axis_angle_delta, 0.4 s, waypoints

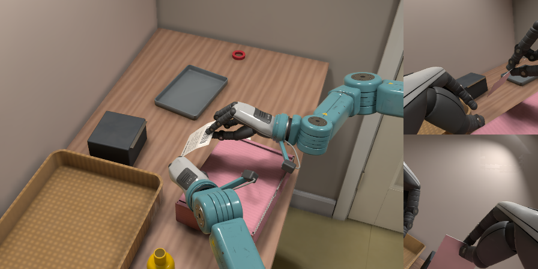R 706 23 179, 79 22 -57, 59 1 81, 0, tips 15 39 123, 17 49 125, 6 44 64. L 700 129 138, 12 -59 -80, -94 20 -28, 5, tips 15 -33 125, 16 -60 125, 6 -44 75. Base. Camera 392 783 960, 29 -66 -69, -91 -42 1

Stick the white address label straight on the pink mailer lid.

right position: -8.0 0.8 -1.3; rotation: 0.04 -0.80 -0.60 4.6; thumb: 0.1 0.9 -0.3; index: 0.2 -1.2 -0.5; middle: 0.0 0.0 0.0
left position: -1.0 -1.6 -0.7; rotation: -0.61 0.77 -0.21 1.9; gripper: 0.5; thumb: 0.0 -0.1 -0.1; index: 0.0 0.0 0.0; middle: 0.0 0.0 0.0
base: 0.0 0.0 0.0
